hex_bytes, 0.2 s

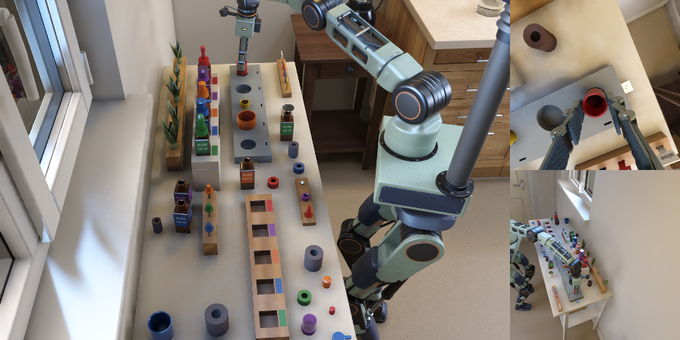R -42 986 1577, -10 100 1, 11 0 99, 38. Base. Camera 1067, 0 69 72, 100 0 0

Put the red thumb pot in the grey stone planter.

7F9800841800800800C05800800800
